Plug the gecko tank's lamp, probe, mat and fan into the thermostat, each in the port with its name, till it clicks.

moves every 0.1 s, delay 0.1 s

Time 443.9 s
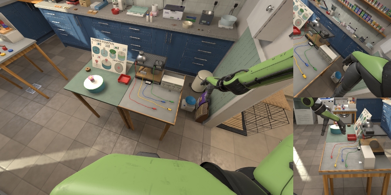C557 R585627344500600500510500600096t515488623i521606624m504606625r487607622e596513291

hold
Rm500498500
Ri498500500m500481499r500489501
Ri496500500m500456485r500458494
Ri495500500m502445462r502437467
Rm502459456r503449447
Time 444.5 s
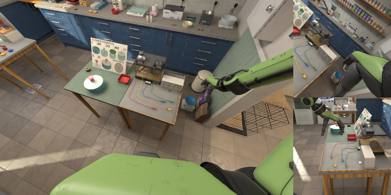C557 R585627344500600500510500600086t515488623i518605624m504572617r487577620e596513291

Ri498500500m502483469r502478457
Rm501496487r501496479
Rm500499494r500499493
Rt500501500i500499500m500500496r500500495
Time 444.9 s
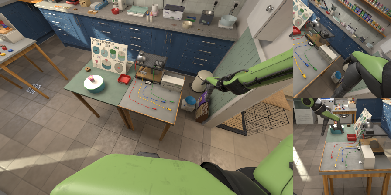C557 R585627344500600500510500600072t515488623i516605624m506544578r490539570e596513291

R502503496501502499500t500509501i500491501m500500497
R505507488503504499500t500513501i500489501
R511508481505509500500t500514499i500485495
R519506477508514501500t500512493i500486489
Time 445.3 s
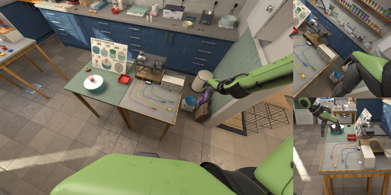C557 R587629341501600503514497599056t515498624i516595625m506544575r490540566e599515289

R528501476510519504500t500513486i500486483
R533496478512523509500t500511485i500493490
R533495480513525514500t500505491i500496494
R529498481514526516500t500501497i499500500
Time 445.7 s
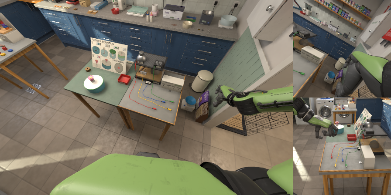C557 R598629332495598520544485589032t516514610i516578609m506544575r490540566e615524272

R522502481514526518500t500506499i501494499m500500498r500501499
R514506482514526520500t500502498i500499499m500500499r500501500
R506510484514525521500t500506499i501495498m500500499r500500499
R497513487513524522500t501499499i500502499m500500501r500500501
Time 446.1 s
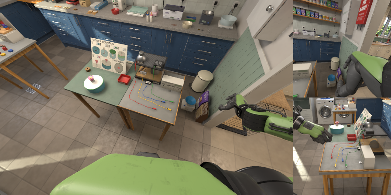C557 R606630326480587544578487561026t516518607i516575608m506544573r490541566e627546240

R488515491513522523500
R480517496513521524500
R477516499510521522500
R477514501507521519500
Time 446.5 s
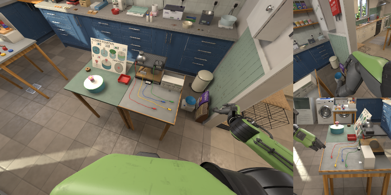C557 R600636323472568567595508531028t517517607i516577607m506544574r490541566e619582218

R484514498501522515500
R492514492494522510500
R500514485488522506500
R505514481484522504500
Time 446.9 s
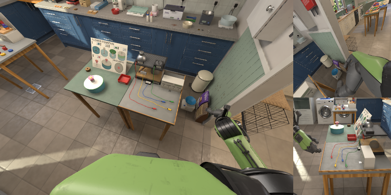C557 R596641321483565574596527499028t517517607i516577607m506544574r490541566e600608214

R506514479482521503500
R505513480480520504500
R503510482482517504500
R501506486486512503500
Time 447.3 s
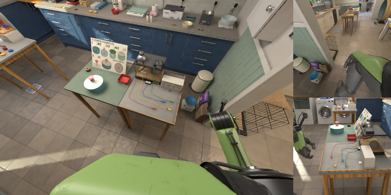C557 R598647312498582557589528463028t517517607i516577607m506544574r490541566e589619223

R501503491491507502500
R501502496496503501500
hold
hold
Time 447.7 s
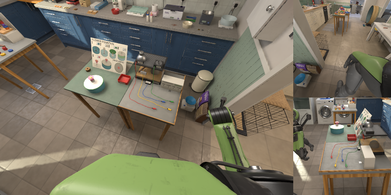C557 R598649308501588548584525452028t517517607i516577607m506544574r490541566e586622228

R500499500
B500500502
B500500509
B500500519
B500500529
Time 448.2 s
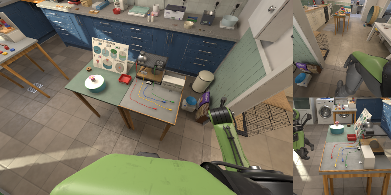C557 R598649308501588548584525452028t517517607i516577607m506544574r490541566e586622227

R499500501 B500500538
B500500546
B500500553
B500500559
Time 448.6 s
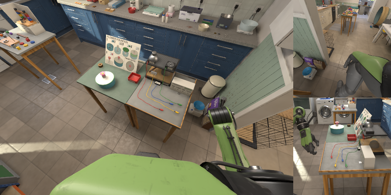C557 R598649308501588548584525452028t517517607i516577607m506544574r490541566e586622226

B500500566
R499500501 B500500571
B500500576
B500500578
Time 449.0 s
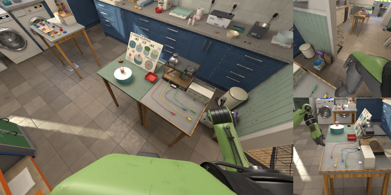C557 R598649309501588548584525452028t517517607i516577607m506544574r490541566e586622226

B500500580
B500500582
B500500582
B500500581
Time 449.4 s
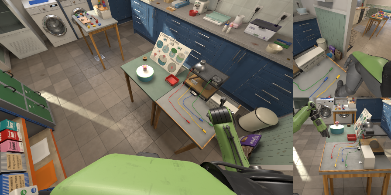C557 R598649309501588548584525452028t517517607i516577607m506544574r490541566e586622225

B500500578
B500500575
B500500571
B500500565
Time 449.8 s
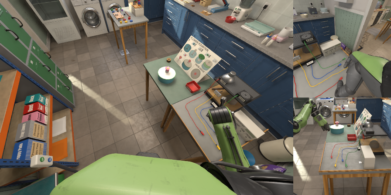C557 R598649309501588548584525452028t517517607i516577607m506544574r490541566e586622226

B500500559
B500500552
B500500545
R500500499 B500500536
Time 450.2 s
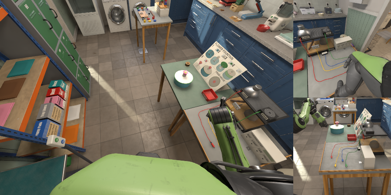C557 R598649309501588548584525452028t517517607i516577607m506544574r490541566e586622227

B500500527
B500500518
R500500499 B500500508
B504500502
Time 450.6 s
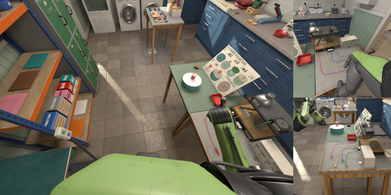C557 R598649308501588548584525452028t517517607i516577607m506544574r490541566e586622228

B512500499
B523500499
B534500499
B544500500
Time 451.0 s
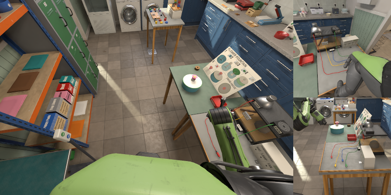C557 R598649309501588548584525453028t517517607i516577607m506544574r490541566e586622228

B552500500
B558500500
B563500500
B566500500
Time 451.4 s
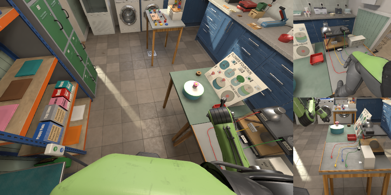C557 R598649308501588548584525452028t517517607i516577607m506544574r490541566e586622225

B567500500
R500500501 B566500500
B563500500
B558500499
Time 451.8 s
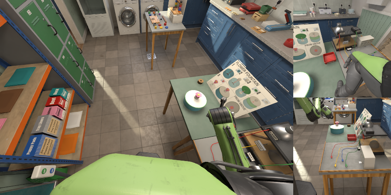C557 R598649308501588547584525452028t517517607i516577607m506544574r490541566e586622224

B551500499
B543500500
B534500500
B524500500
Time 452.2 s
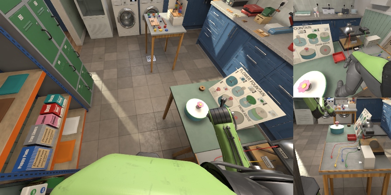C557 R598649308501588547584525452028t517517607i516577607m506544574r490541566e586622225

B513500500
B504500498
B501500491
B503500480
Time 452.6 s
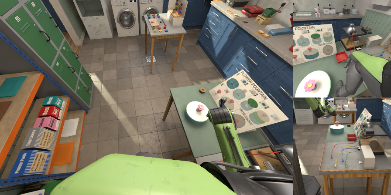C557 R598649308501588547584525452028t517517607i516577607m506544574r490541566e586622228

B507500468
R501501502 B510500459
B512499450
B513499442
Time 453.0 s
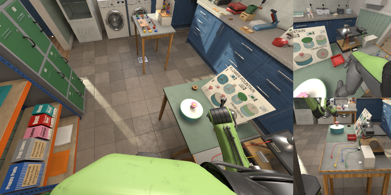C557 R598649308501588548584525452028t517517607i516577607m506544574r490541566e586622229

B514499436
R500499498 B515499431
R500500499 B517499426
B518499422
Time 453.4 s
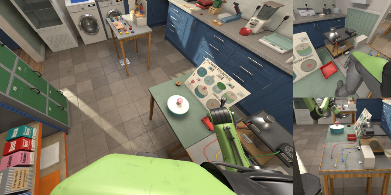C557 R598649308501588548584525452028t517517607i516577607m506544574r490541566e586622230

B518499420
R501500500500501500500 B517498420
B517498421
R500499499500500500500 B517498424
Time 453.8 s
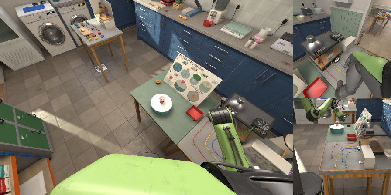C557 R599649308501588547584525452028t517517607i516577607m506544574r490541566e586622229

B516499429
B515499434
B514499440
B512499447
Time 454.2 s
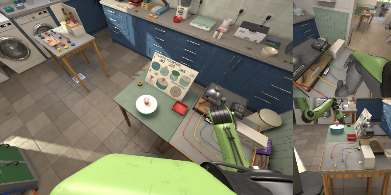C557 R599649308501588547584525452028t517517607i516577607m506544574r490541566e586622229

B510499456
B507499466
R499500500 B505499476
B503499486
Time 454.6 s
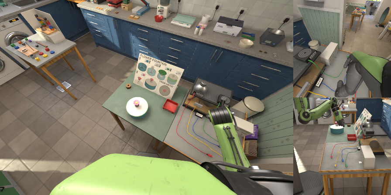C557 R598649308501588547584525452028t517517607i516577607m506544574r490541566e586622228

R499499501
B500499499
B500499498
B501499495
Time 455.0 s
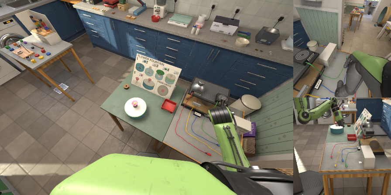C557 R598649308501588548584525452028t517517607i516577607m506544574r490541566e586622228

B501499493
B502499493
B502499492
B502499490
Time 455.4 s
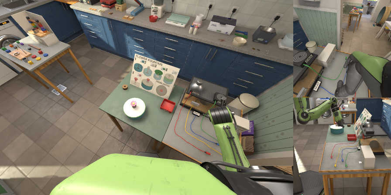C557 R598649308501588548584525452028t517517607i516577607m506544574r490541566e586622228

B502499489
B503499488
B503499487
B503499486
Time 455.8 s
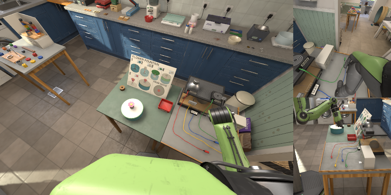C557 R598649308501588548584525452028t517517607i516577607m506544574r490541566e586622229

B503499485
B504499484
B504499484
B504499484
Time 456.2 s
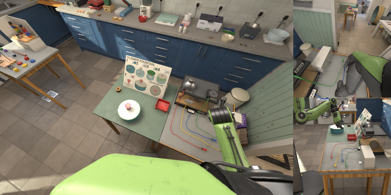C557 R598649308501588548584525452028t517517607i516577607m506544574r490541566e586622229

B504499483
B504499483
B503499483
B503499483
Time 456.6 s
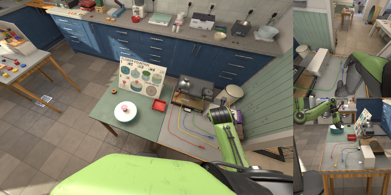C557 R598649308501588547584525452028t517517607i516577607m506544574r490541566e586622228

B504499482
B504499483
B504499484
B503499484
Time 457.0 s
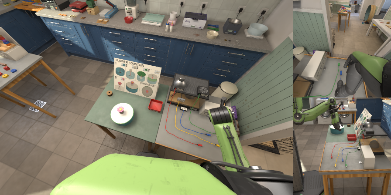C557 R598649308501588548584525452028t517517607i516577607m506544574r490541566e586622228

B503499485
B503499485
B503499486
B502499488
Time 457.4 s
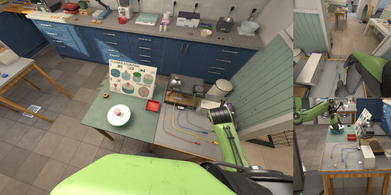C557 R598649308501588548584525452028t517517607i516577607m506544574r490541566e586622229

B502499489
B502499489
B502499490
B501499492
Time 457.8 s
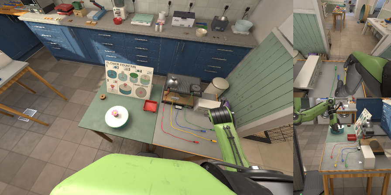C557 R598649308501588548584525452028t517517607i516577607m506544574r490541566e586622228

B501499494
B501499495
hold
B500499498
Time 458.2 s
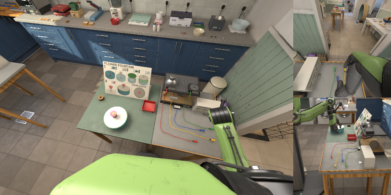C557 R598649308501588548584525452028t517517607i516577607m506544574r490541566e586622228

hold
hold
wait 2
B500500500
hold
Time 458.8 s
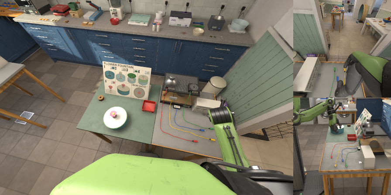C557 R598649308501588547584525452028t517517607i516577607m506544574r490541566e586622228

hold
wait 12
R502510501499507502500t500506499i500494500
R505521502498515505500i501489500
R507533504497523506500i501493500
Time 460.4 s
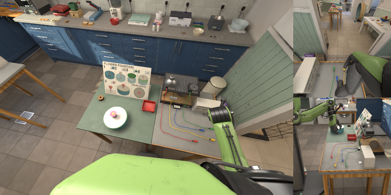C557 R599652309502588547580526446024t517520607i516573607m506544574r490541566e585623229

R508542505495528507500t500502500i500495500
R510545507493529506500i500498500
R512542508490528505500
R515535509488524504500t501503500
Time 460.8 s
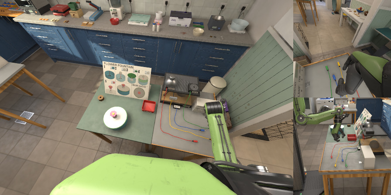C557 R603670311511593536549527417017t517523606i517567608m506544574r490541566e579626240

R516529509487520504500t501504500
R514523507487518504500t501504499i501496499m500500499r500500499
R510517505487516504500t500502500i500499500m500499500r500499500
R504512502486515505500t500504499i501496499m500500499r500500499
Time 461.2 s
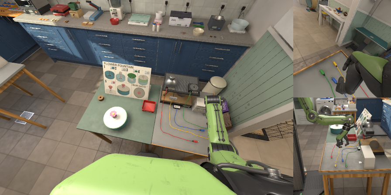C557 R610682314512598514520511403012t517527606i518565607m506544574r490541566e576623261

R498508500485515506500t500500501i500502501m500500501r500500501
R493503497486514506500r501500500
R489501496487513505500r500500501
R489507494492512501500
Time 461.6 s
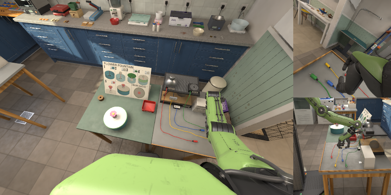C557 R608685313505600491499491400011t517528607i518566608m506543574r490540566e576614280

R490514495497510497500
R494520496502508494500
R498520498505506493500r500500499
R500513499
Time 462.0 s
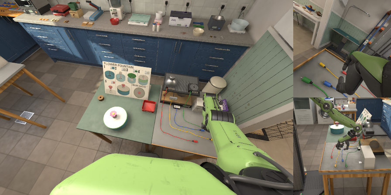C557 R605691311508599488484489402012t517528607i518566608m506543575r490540567e575606290

R500504500
hold
R500500500500500499500
hold
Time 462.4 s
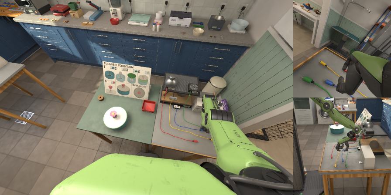C557 R605693311510599490483492402012t517528607i518566608m506543575r490540566e574606291

R499500500500500500500
hold
R500500500
hold
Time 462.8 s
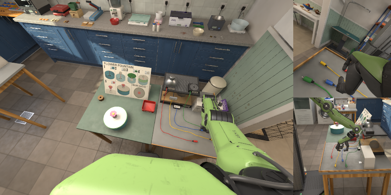C557 R605693311511599490483492402012t517528607i518566608m506543575r490540566e574606290

R500505500e500505500
R500513500e500514500
R500521500e500519500
R500525500e500520502
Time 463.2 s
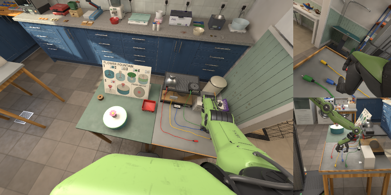C557 R605693311511599490482492402012t517528607i518566608m506543575r490540566e574605291

R500525501e500521502
R500522501e500523500
R500515501e500522497
R500507500e500512498
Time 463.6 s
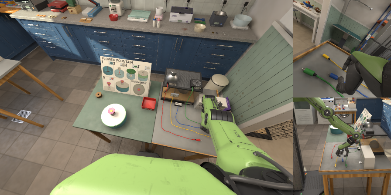C557 R605694311510599490482492402012t517528607i518566608m506543575r490540566e574605291

hold
hold
hold
hold
R503505500502499499500
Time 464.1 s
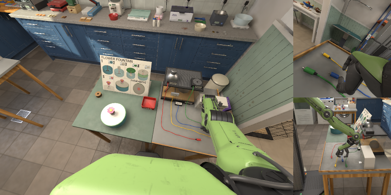C557 R605693311511599490483492402012t517528607i518566608m506543575r490540566e574607290

R505510499504498499500
R505514498505498498500
R504515499505498498500t500505500i500495500
R502512500504498499500
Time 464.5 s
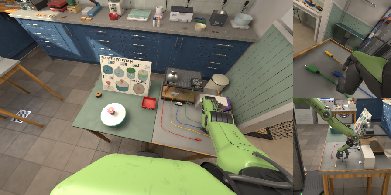C557 R607697311512599495484497401012t517528607i518566608m506543575r490540566e574608289

R501508501503499499500i500495500
R500505500i500495500
Rt500501500
Rt500502500
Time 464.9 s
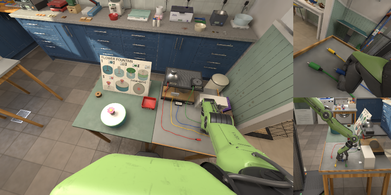C557 R607700311514599500486502401005t517532607i518561608m506543575r490540566e574608289

R500502500t500503498i501496498m500500499
R500501500t501512493i502487493m500500497r500500498
R500497500498500501500t502520488i504481487r500500497
R500490500497500502500i504482488m500500497r500500497
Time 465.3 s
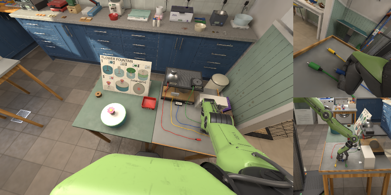C557 R607700311514599500486502401002t517534606i518558607m506543573r490540565e574608288

R500484503496499503500t502517491i503484490m500500497r500500497
R500481505496497505500t502515493i503485492m500500497r500500497
R500481508497491509500t502513494i502486493m500500497
R500484511499485512500t502511495i502488494m500500497r500501497
